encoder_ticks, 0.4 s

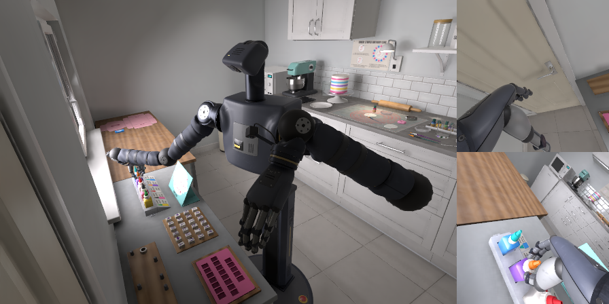R joints 28 37 57 47 -42 -100 100, 236 -754 102, 0 0 -100, -98 -20 0, 26, tips 15 26 124, 24 66 125, 6 68 125, -10 42 56, -22 41 51. L joints 71 71 -37 122 76 -97 42, 466 324 474, 0 0 -100, -100 0 0, 96, tips 15 12 123, 21 -106 124, 4 -106 125, -13 -107 122, -28 -104 102. Torso joints 802. Base. Camera 809 578 860, -64 -63 -44, -67 74 -7
2368,2472,2696,2585,1565,909,3184,26,15,26,124,24,66,125,6,68,125,-10,42,56,-22,41,51,2853,2853,1629,3437,2908,943,2530,96,15,12,123,21,-106,124,4,-106,125,-13,-107,122,-28,-104,102,802,0,0,2048

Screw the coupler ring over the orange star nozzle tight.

2161,2375,2685,2884,1741,1048,2790,34,15,23,124,24,71,125,6,72,125,-10,41,59,-22,40,54,2853,2853,1628,3437,2908,943,2531,96,15,12,123,21,-106,124,4,-106,125,-13,-107,122,-28,-104,102,802,0,0,2048
